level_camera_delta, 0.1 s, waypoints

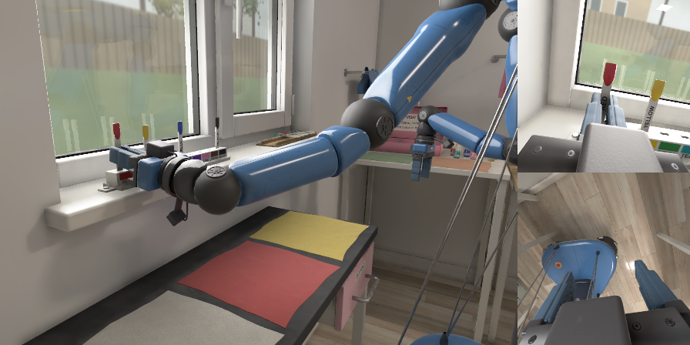R 607 317 1316, -4 100 -3, 69 5 72, 87. L -255 121 660, -86 -17 49, 50 0 87, 11. Base. Camera 1163, 0 23 97, 100 0 0

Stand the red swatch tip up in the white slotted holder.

R500500500500501500500 L500505500500500500498 B500500500
